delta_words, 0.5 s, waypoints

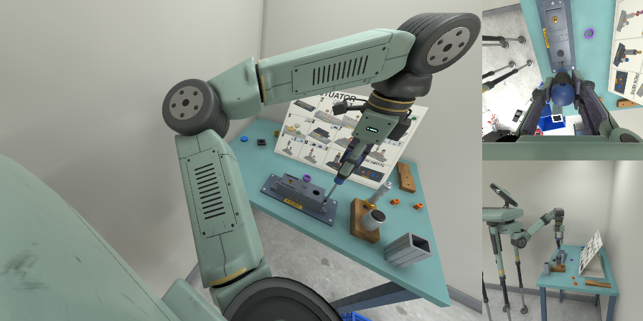R 270 280 288, 0 100 0, 66 0 75, 31. Base. Camera 486, 0 68 73, 100 0 0

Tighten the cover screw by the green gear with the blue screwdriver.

R right 1 down 2 near 1 cw 6 close 31 B500500500
